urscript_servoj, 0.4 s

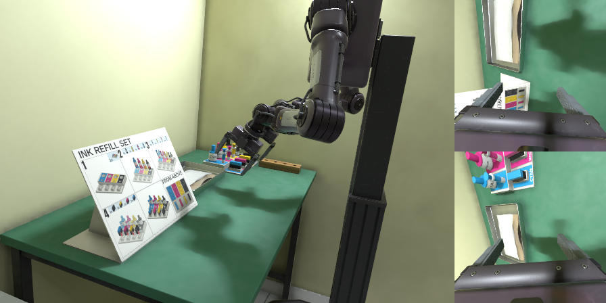R joints -19 31 -46 121 40 -61 -75, 351 -130 168, 50 -1 -86, -86 1 -50, 110. L joints -9 35 -57 119 43 -65 112, 352 106 169, 50 -1 -87, -87 0 -50, 110. Torso joints 945. Base. Camera -31 1207 499, 33 -91 -25, -93 -36 9
servoj([-0.3315, 0.5375, -0.7951, 2.1072, 0.7045, -1.0670, -1.3167]) # right
rq_move(1) # right
servoj([-0.1539, 0.6043, -1.0002, 2.0805, 0.7445, -1.1304, 1.9596]) # left
rq_move(0) # left
set_torso([0.945])
set_base([0.000, 0.000, 0.0000])

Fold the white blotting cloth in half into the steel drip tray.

halt
